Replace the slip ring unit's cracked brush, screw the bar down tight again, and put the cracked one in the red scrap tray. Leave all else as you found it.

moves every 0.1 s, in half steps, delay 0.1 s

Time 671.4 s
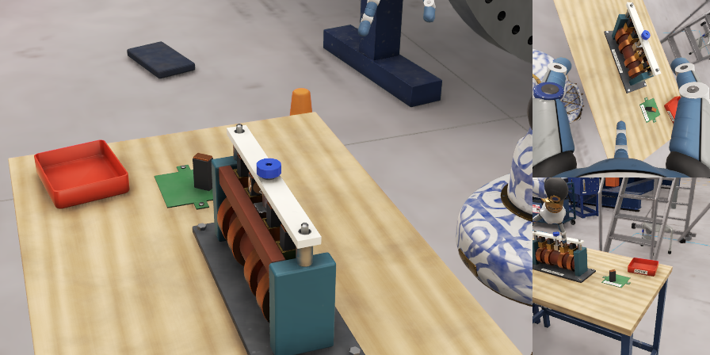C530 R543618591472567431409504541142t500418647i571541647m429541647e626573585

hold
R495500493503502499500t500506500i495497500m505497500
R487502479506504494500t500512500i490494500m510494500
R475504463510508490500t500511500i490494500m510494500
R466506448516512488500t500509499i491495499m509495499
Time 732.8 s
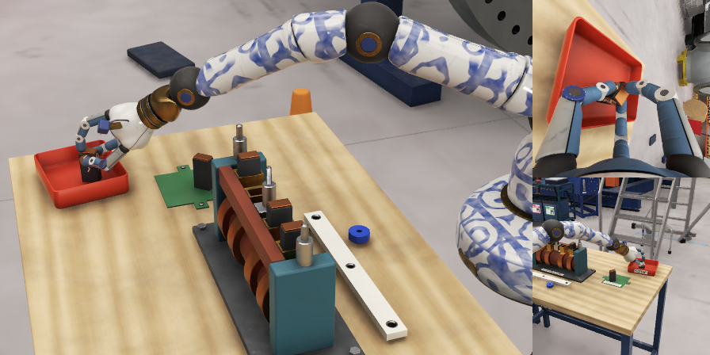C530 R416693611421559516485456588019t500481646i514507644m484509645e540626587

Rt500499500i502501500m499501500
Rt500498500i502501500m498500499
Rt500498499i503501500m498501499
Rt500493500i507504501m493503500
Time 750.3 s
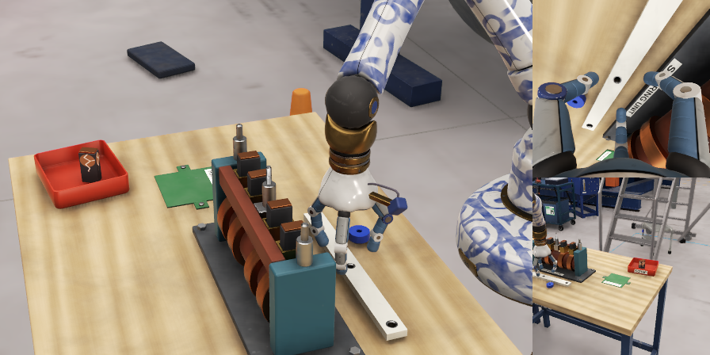C530 R529696536500600500405500469072t500456647i538522646m462522647e570589591

R500530500
R500530500
R500528500
R500518500
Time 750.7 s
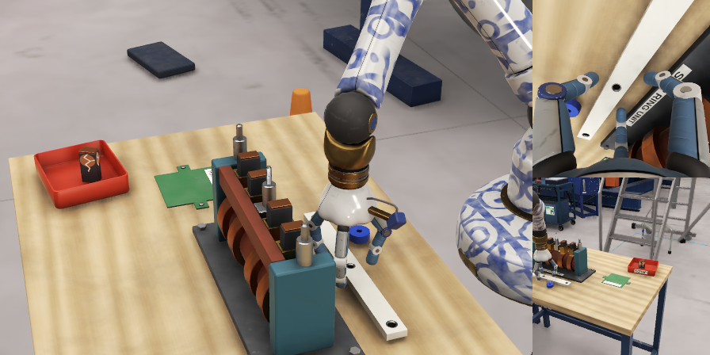C530 R529702536500600500405500469072t500456647i538522646m462522647e566592590

hold
Rt500504500i497498500m504498500
Rt500509500i492495500m509495500
Rt500512500i490494500m510494500
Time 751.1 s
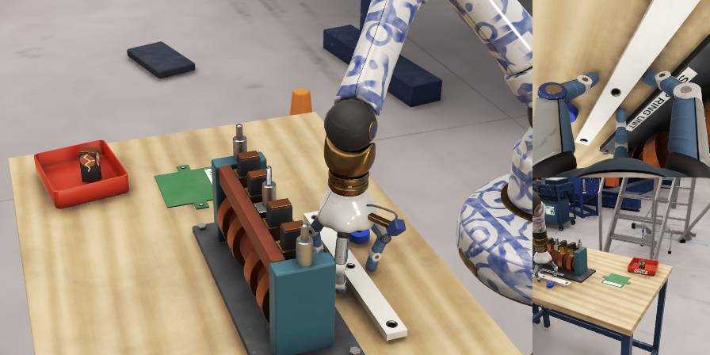C530 R529704536499600500405500469072t500457647i538522646m462522647e565593590

Rt500512500i490494500m510494500
Rt500511500i490494500m511494500
Rt500501500i496498500m501499500
Rt500507497i492496497m508495496
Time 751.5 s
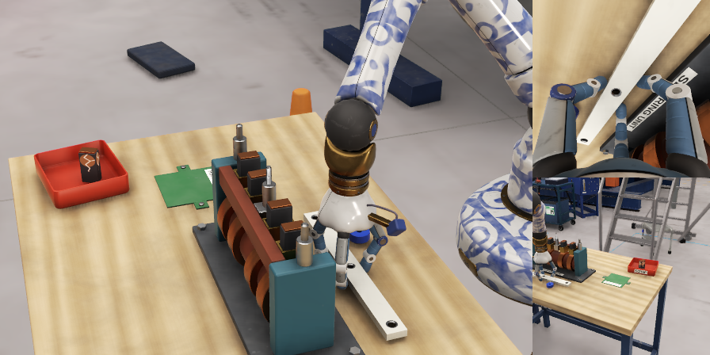C530 R529704536500600500405500469046t500469647i527515646m473516647e565593590

R500504500t500514494i484491492m517490492
Rt500519492i480488490m521487489
Ri485488492m516488492
Rt500520492i488487493m513487493
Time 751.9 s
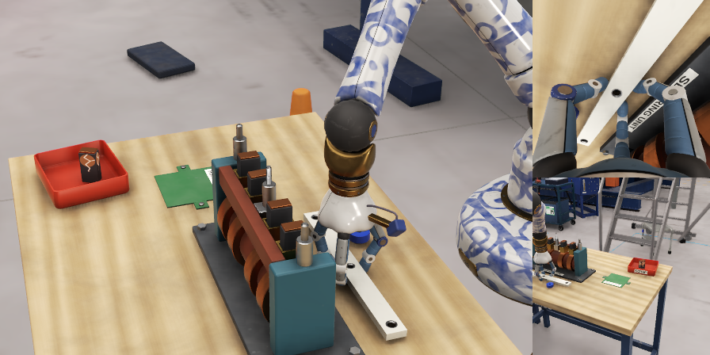C530 R529704536500600500405500469033t500471646i517514643m482514643e564593590

Ri490487494m511487494
Rm510486494
R497496501i491486494
R497484501
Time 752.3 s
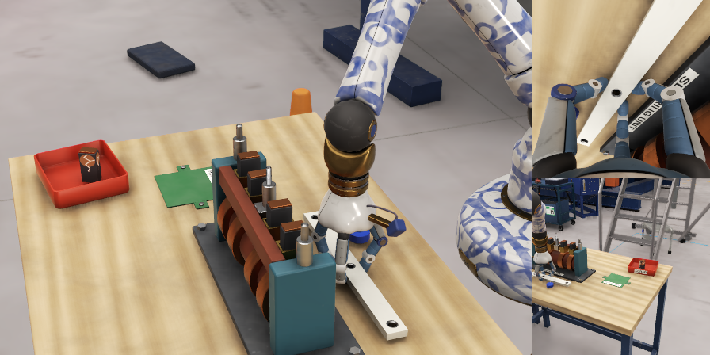C530 R529704536500600500405500469033t500471646i517513643m483514644e564593590

R500470500t500521492i491485494m509485493
R501454498
R498440499
R494426499i492485494m508485494
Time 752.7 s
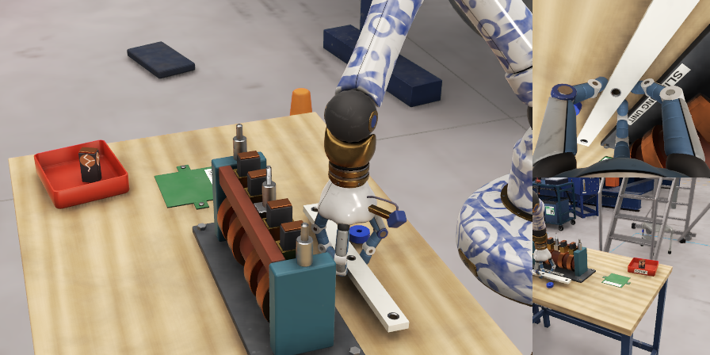C530 R529699536500600500405500469033t500470646i517512644m482513644e567591591

R491416499501500498500
R484404495
R476398493499500497500t500523491i494485494m507485494e525484493
R469396489499502497500
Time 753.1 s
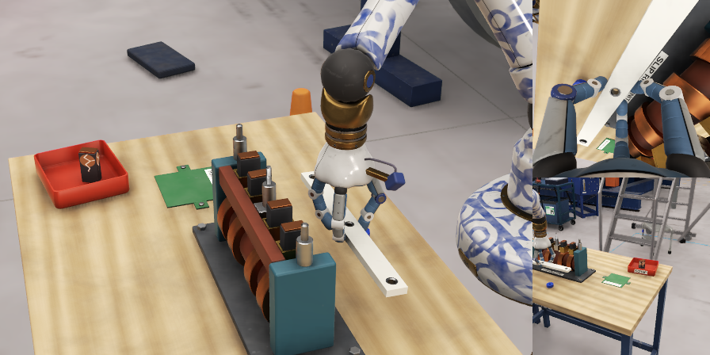C530 R527682535500600501405500469033t500469647i518512644m482512644e574586592

R460400489501502498500
R452404486i495485494m506485494
R446410482501500498500
R438420480t500524490i495485495m505485495
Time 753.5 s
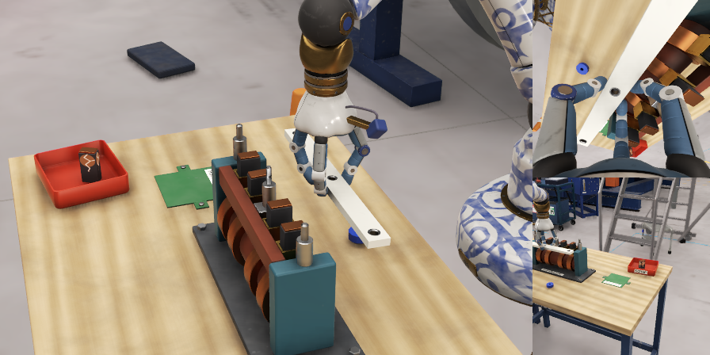C530 R519661533501600500405501469033t500469647i518511644m482511644e575586590

R433432480501502498500
R433448480503502499500i496485495m504485495
R439468481
R452494484502500501500
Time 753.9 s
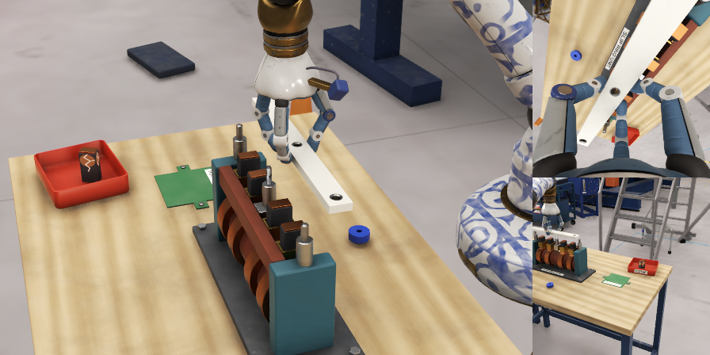C530 R506646529503600501405503470033t500469647i518511644m482511644e564593582

R465512489
R482522494500500500500
R494522499
hold
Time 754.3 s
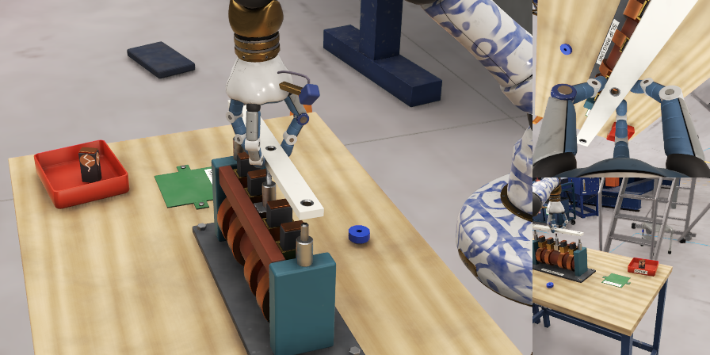C530 R498647526503600502405504470033t500469647i518511644m482511644e557599577

R500502500
hold
hold
hold
R497502501501500494500
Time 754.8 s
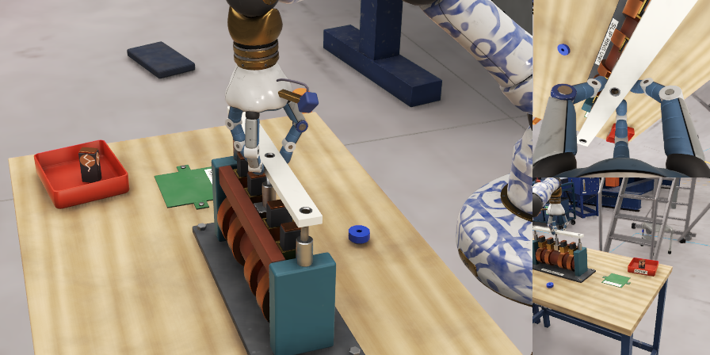C530 R498649526503600502405504470033t500469647i518511644m482511644e557599577

R495506501503500488500
R494510499503500488500
R497510501
R502508501
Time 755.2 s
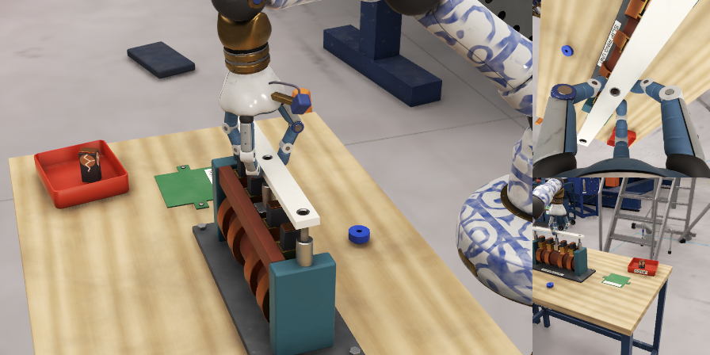C530 R497651526510600503405510470033t500469647i518511644m482511644e553603574

R501510503
R499512502t500525489i497485495m504485496
R499510502
R499496502
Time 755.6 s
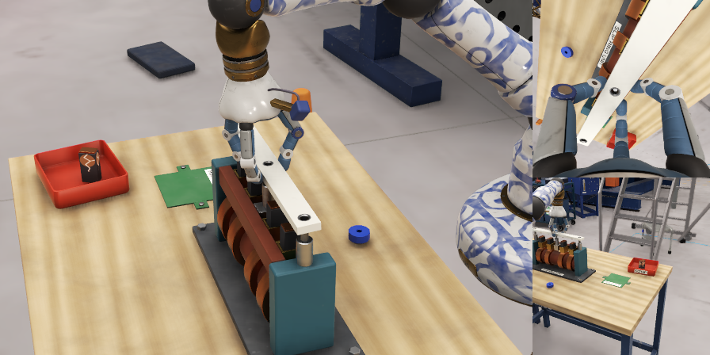C530 R497653526510599503405511470033t500469647i518511644m482511644e553603575

hold
hold
hold
hold
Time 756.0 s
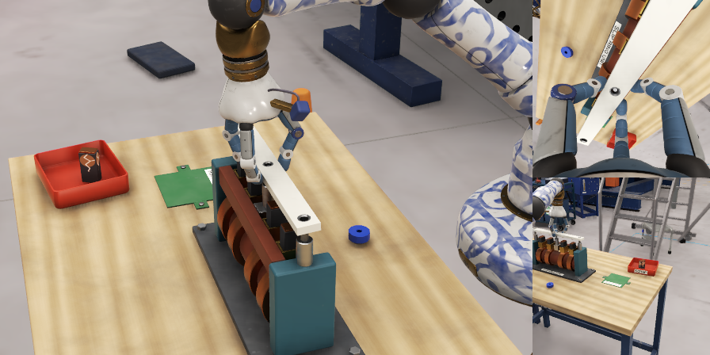C530 R497653526510599503405511470033t500469647i519511644m482511645e553603575

hold
R500490504
R500482504
R499478502
R499480502
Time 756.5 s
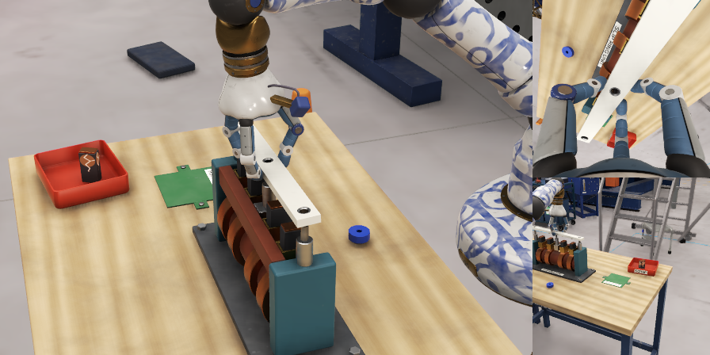C530 R497651526510599503405510470033t500469647i519511644m482511645e553603575

hold
R502492501
hold
hold
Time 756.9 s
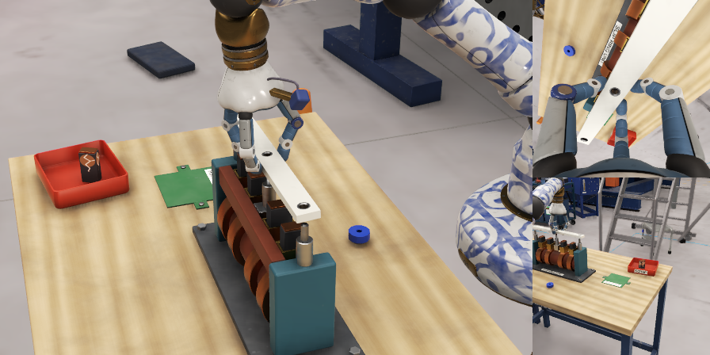C530 R497649527510599503405510470033t500469647i518511644m482511645e553603574

hold
hold
R501498498
hold
hold
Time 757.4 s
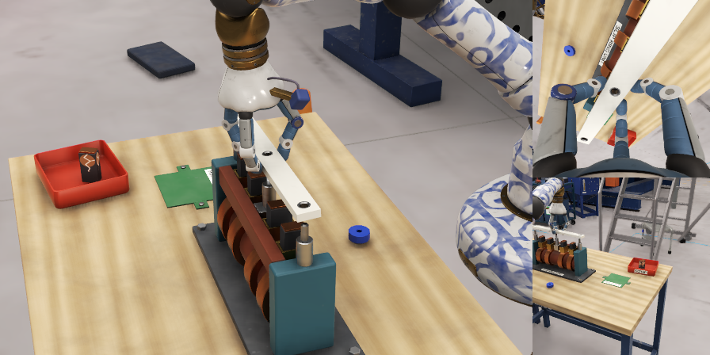C530 R497649526510599503405510470033t500469647i518511644m482511645e553603574

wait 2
R501502498503500502500
R501508498i497486496
R501510498
R499508502
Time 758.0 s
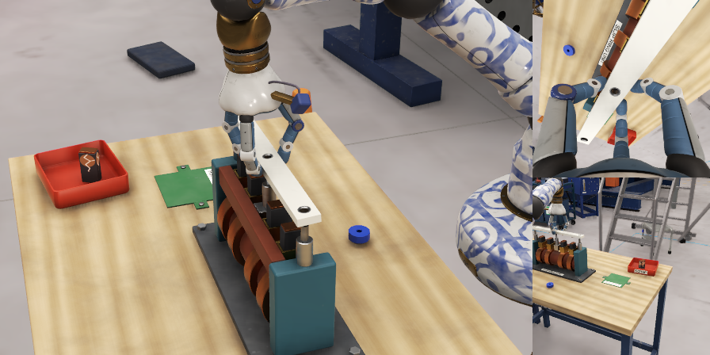C530 R497650526509599505405510470033t500469647i519511644m482511645e553603573

R502508501
R502508501
R499510502
R500508500
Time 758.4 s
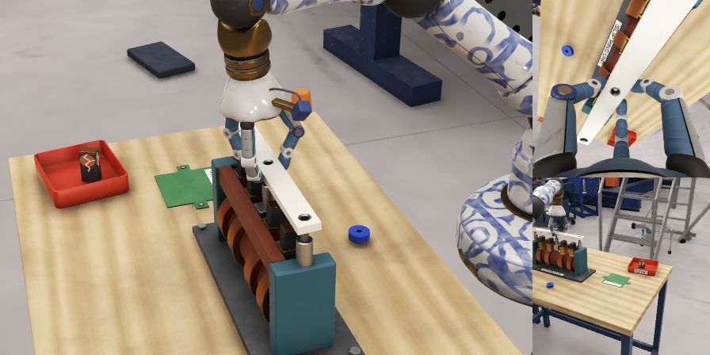C530 R497652526509599505405510470033t500469647i519511644m482511645e553603574

R500510500
R499510502
R499508502
R499508502
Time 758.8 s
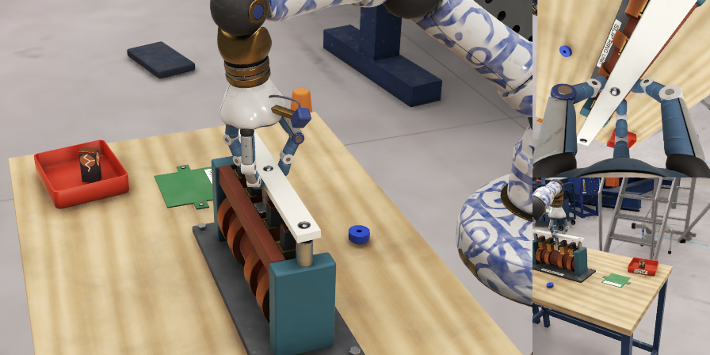C530 R497655526509599505405510470033t500469647i519511644m482511645e553603575

R500510500
R500510500
R499510502
R499510502
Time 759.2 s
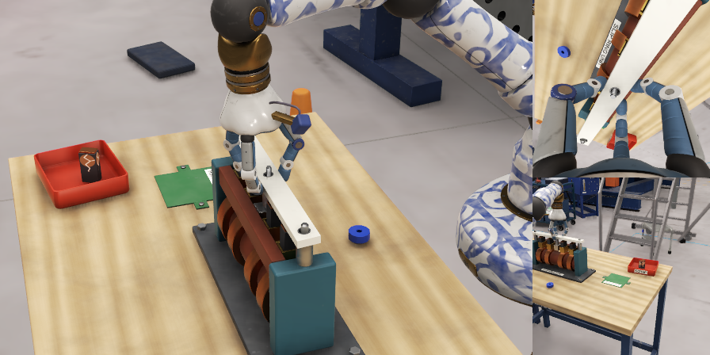C530 R497657526509599504405510471033t500469647i519511644m482511645e553604576

R499510502
R500496500
hold
R500498500
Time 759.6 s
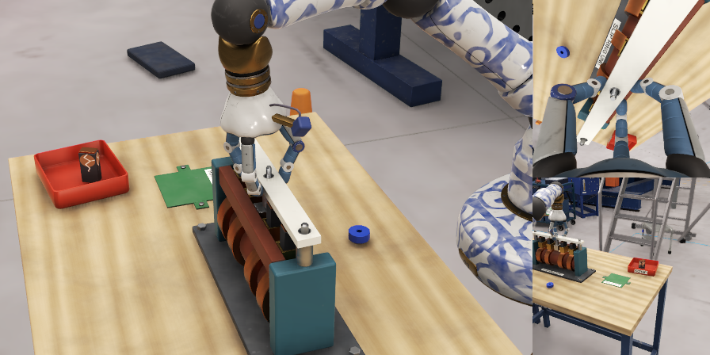C530 R497658526509599504405510471033t500469647i519511644m482511645e552604576

hold
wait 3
R500502500
R500504500
R499508502
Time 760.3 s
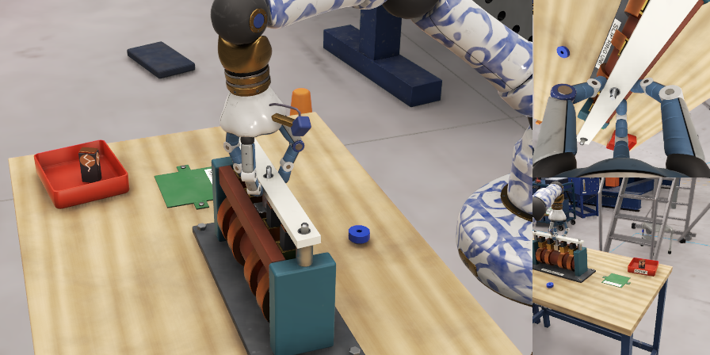C530 R497658526509600504405510470033t500469647i518511644m482511645e552604576

R499510502
R500514500
hold
R498498499
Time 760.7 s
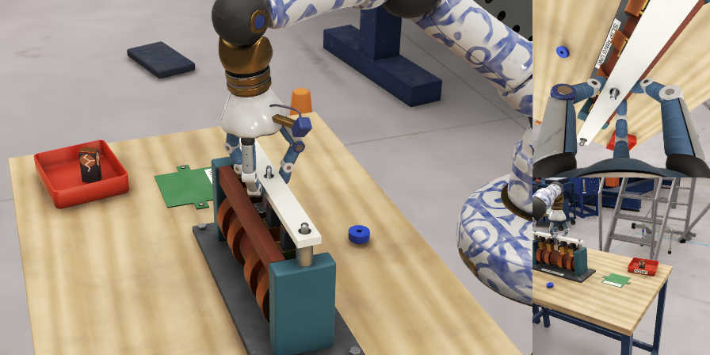C530 R497658526509600504405510470033t500469647i518510643m482511644e552604576

hold
R500500500
hold
hold
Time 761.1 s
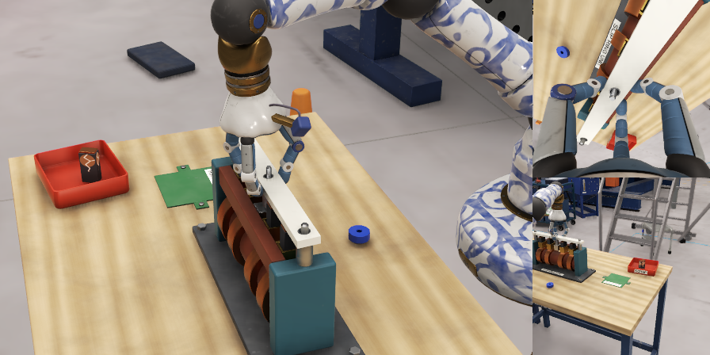C530 R497658526509600504405510470033t500469647i518511644m482511644e552604576

hold
R499488502
R499476502
R500468500
R500466500
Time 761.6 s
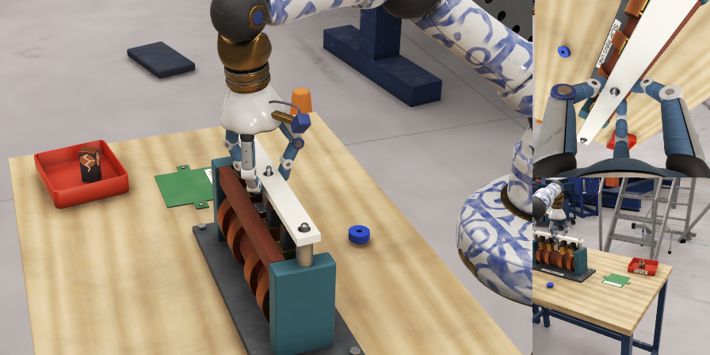C530 R497656526509599504405510470033t500469647i519511644m482511645e553604576

R500468500
R500472500
R502480501
hold
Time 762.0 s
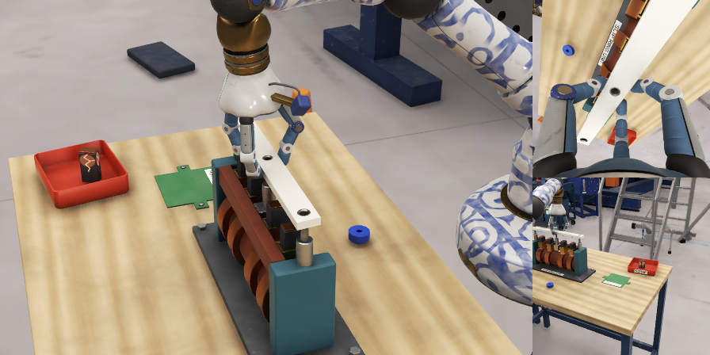C530 R497650526509600504405510470033t500469647i519511644m482511645e553603574

hold
hold
R500502500
R500506500
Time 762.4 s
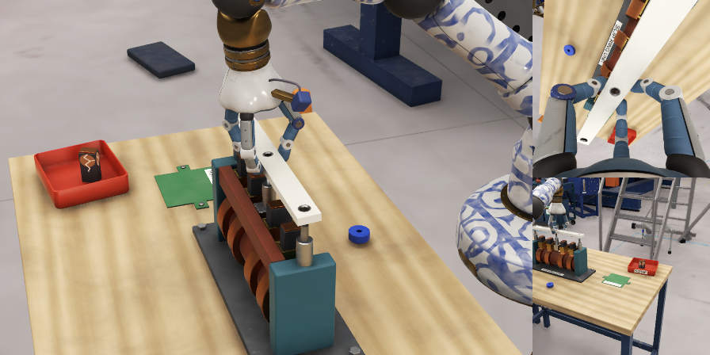C530 R497649526509600504405510470033t500469647i519511644m482511645e553603573

R501508503
R502508501
R502508501
R500510500
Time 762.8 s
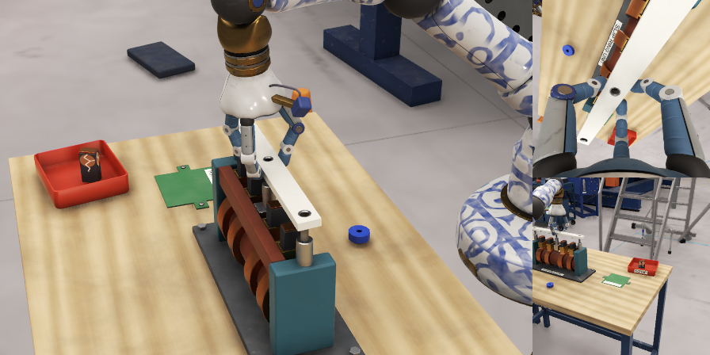C530 R497651526509599504405510470033t500469647i519511644m482511645e553603574

R499508502
R500508500
R502510501
R501510503
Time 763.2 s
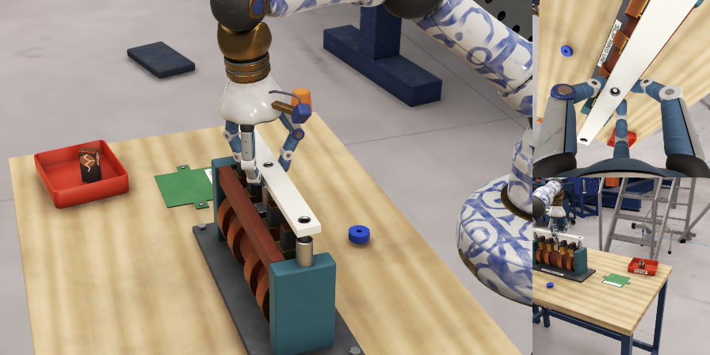C530 R497654526509599505405510470033t500469647i519511644m482511645e553603575

R500508500
R500508500
R499510502
R501510503
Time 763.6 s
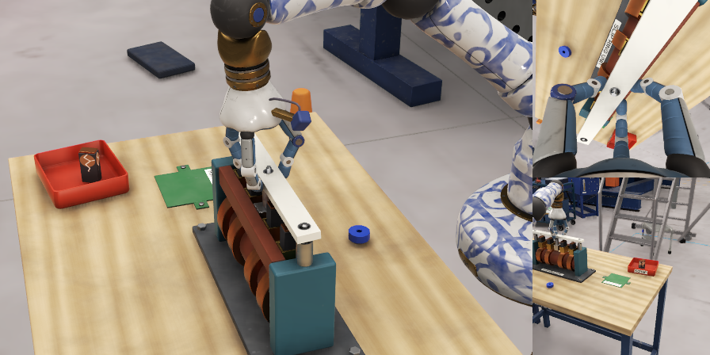C530 R497656526509599504405510470033t500469647i519511644m482511645e552604576

R500510500
R500508500
R501508503
R500498500
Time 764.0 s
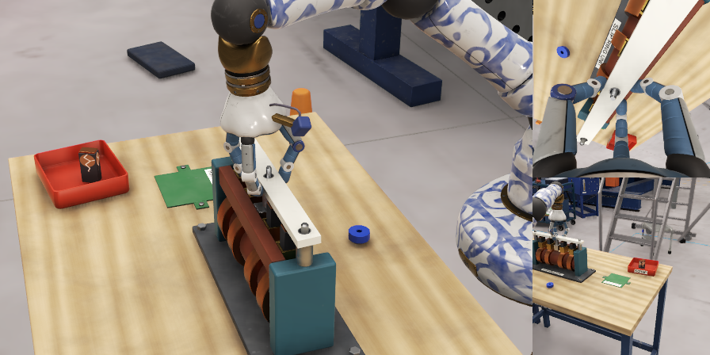C530 R497658526509600504405510470033t500469647i518511644m482511645e552604576

hold
hold
hold
hold
hold
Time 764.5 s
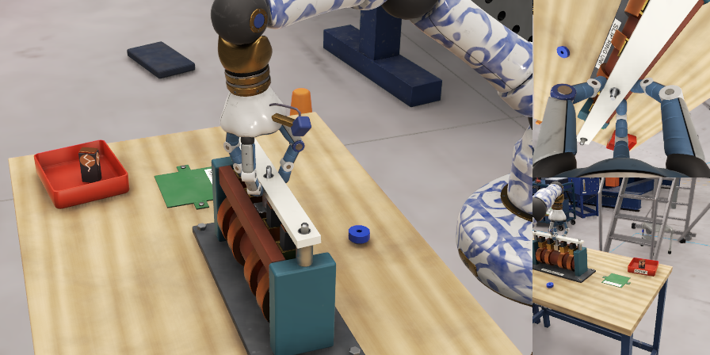C530 R497658526509599504405510470033t500469647i518511644m482511645e552604576

hold
R499500502
R501502503
R501504503
R500508500
R499510502
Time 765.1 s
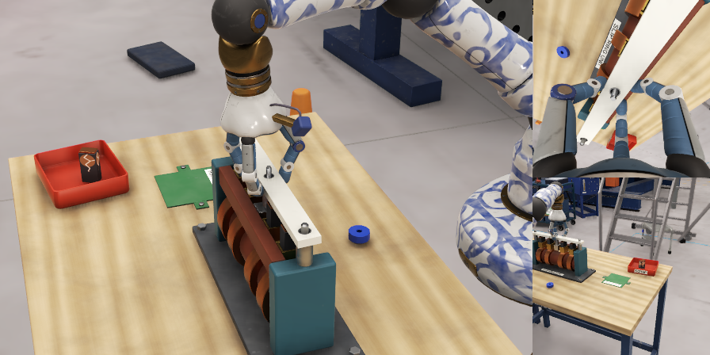C530 R497658526509600504405510470033t500469647i518511644m482511644e552604577

R499512502
R499516502
R500498500
Rt500523491i485491492m515491491
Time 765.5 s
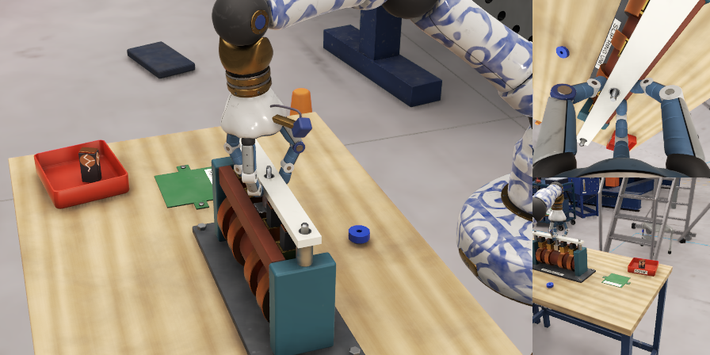C530 R497658526509600504405510470033t500469647i518510643m482511644e552604577

R499500502
hold
Ri488489492m511488492
Ri490488493m509488494
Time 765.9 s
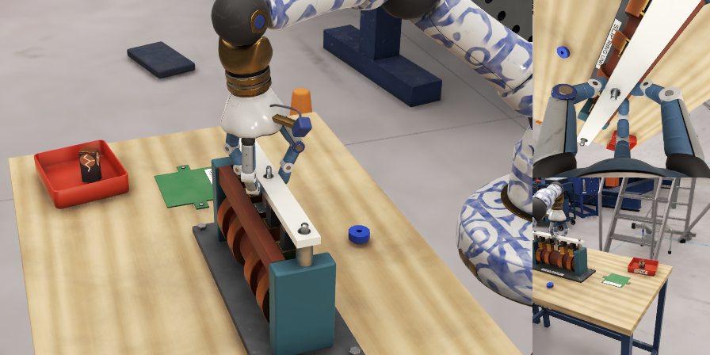C530 R497658526509599504405510470029t500470647i514512642m486512642e552604577

R499496502
R499486502
R499476502
R499468502i491487493m508487493
R499466502
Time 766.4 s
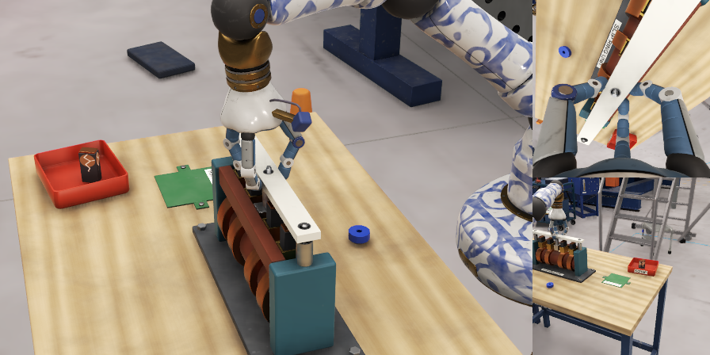C530 R497656526509599504405510470029t500470647i514512642m486512643e552604576

R500466500500500500500
R500470500m507486494
R500480500i492487494
R500490500
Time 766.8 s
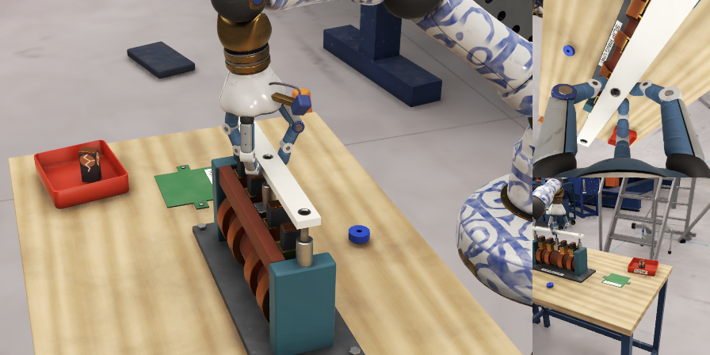C530 R497650526509599504405510471029t500470647i514512642m486512642e553603574

hold
hold
R502500501
R501504498505500499500i493486494m507486494
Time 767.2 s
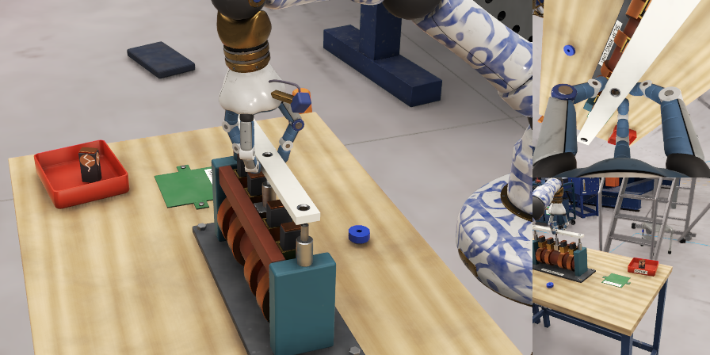C530 R497650526509599504405510471029t500470647i514512642m486512643e553603574

R502506497
R502508497
R502508501
R501508503i493486494m506486495
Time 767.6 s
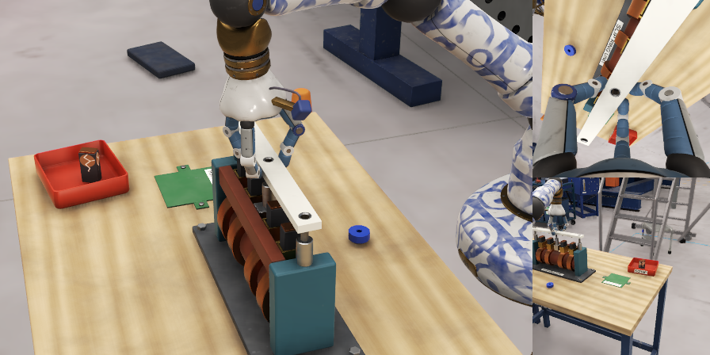C530 R497651526510599507405511471029t500470647i515512643m486512643e552604573

R500510500
R500510500
R500508500
R502508501i494486494m505485494
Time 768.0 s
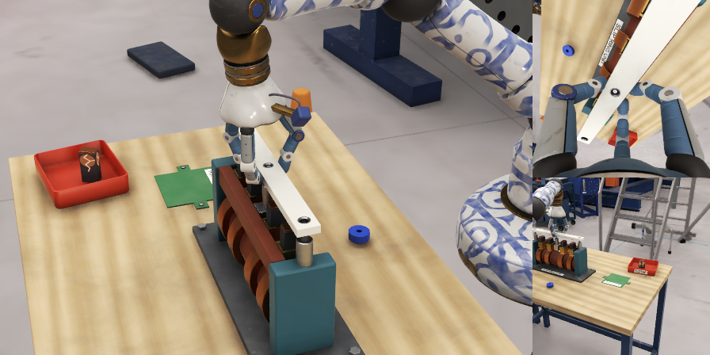C530 R497654526510599507405511471029t500470647i515512643m486512643e552604574

R502508501
R500508500
R500508500t500523491i495485495
R500508500
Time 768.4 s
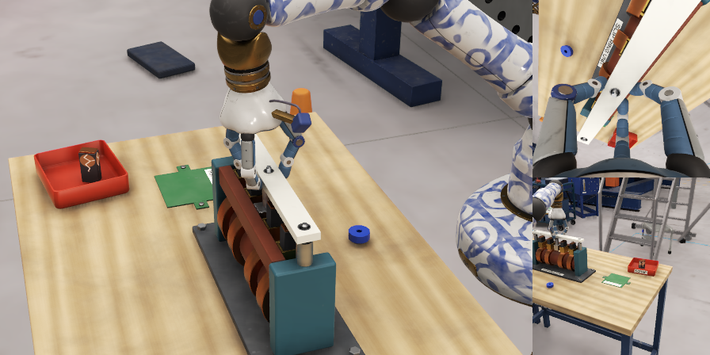C530 R497656526510599507405511471029t500469647i515511643m486512643e552604575

R502508501
R502508501t500523490m504485495
R500508500
R500510500
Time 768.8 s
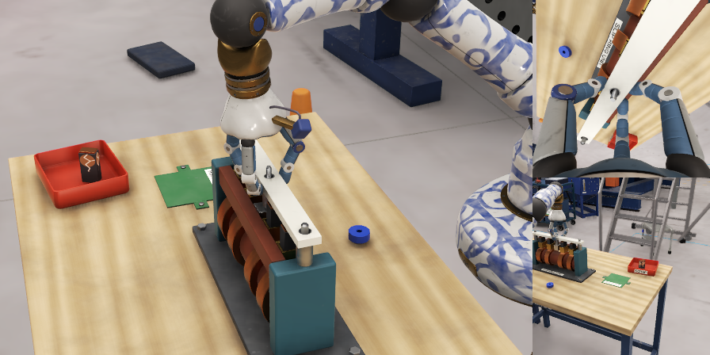C530 R497658526510599507405511471029t500469647i515511643m486511643e552605575

R500498500
Ri497486495m503486495
hold
hold
